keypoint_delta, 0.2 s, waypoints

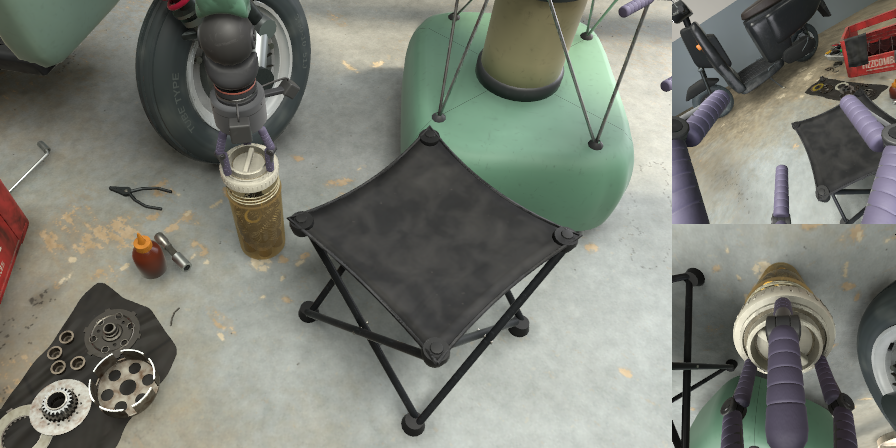R -152 728 699, 0 100 0, -93 0 38, 69. L 367 395 565, -85 7 -53, -53 -2 85, 102. Camera 970, 0 79 61, 100 0 0

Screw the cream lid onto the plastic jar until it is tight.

R502508497486501506513501495 L500500500500499500500499500
